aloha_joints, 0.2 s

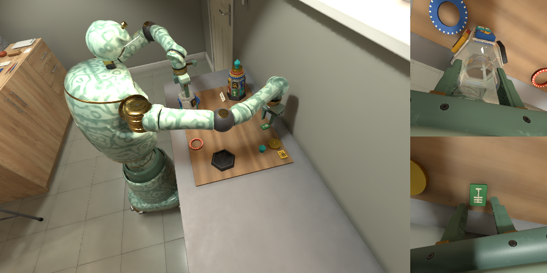R joints 92 44 -73 50 -138 114 143, 627 -439 67, -2 4 -100, -5 100 4, 38. L joints 120 0 -92 100 -106 103 56, 384 -74 168, 0 0 -100, -19 -98 0, 52. Torso joints 227. Base. Camera 45 -826 787, 30 55 -78, 80 -59 -11
[2.086, 0.002, -1.608, 1.746, -1.855, 1.801, 0.969, 0.47, 1.613, 0.770, -1.268, 0.865, -2.406, 1.998, 2.500, 0.34, 0.227, 0.000, 0.000, 0.000]

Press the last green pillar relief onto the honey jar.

[2.081, -0.004, -1.616, 1.742, -1.860, 1.798, 0.974, 0.38, 1.587, 0.774, -1.245, 0.901, -2.454, 1.978, 2.723, 0.34, 0.227, 0.000, 0.000, 0.000]
